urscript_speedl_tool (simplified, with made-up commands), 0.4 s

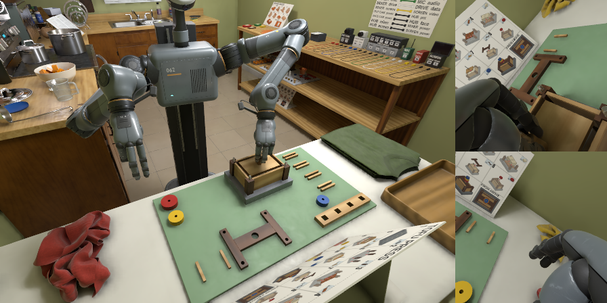R -242 419 516, 0 100 0, 31 0 -95, 96, tips 16 -12 122, 29 106 123, 6 107 124, -13 40 66. L 115 539 683, -2 100 0, -1 0 100, 7, tips 16 -34 124, 24 -56 125, 6 -59 124, -14 -43 56. Camera 672, 0 60 80, 100 0 0

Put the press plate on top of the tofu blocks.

right: speedl(in_tool([0.000, 0.000, 0.000, 0.00, 0.00, 0.00]), a=5)
right: rq_move(0)
right: set_thumb([0.000, 0.000, 0.000])
right: set_index([0.000, 0.000, 0.000])
right: set_middle([0.000, 0.000, 0.000])
right: set_ring([0.000, 0.000, 0.000])
left: speedl(in_tool([0.000, 0.001, -0.018, 0.00, 0.00, 0.00]), a=5)
left: rq_move(229)
left: set_thumb([-0.007, 0.058, 0.020])
left: set_index([0.002, -0.035, 0.014])
left: set_middle([0.000, -0.029, 0.013])
left: set_ring([0.000, 0.000, 0.000])
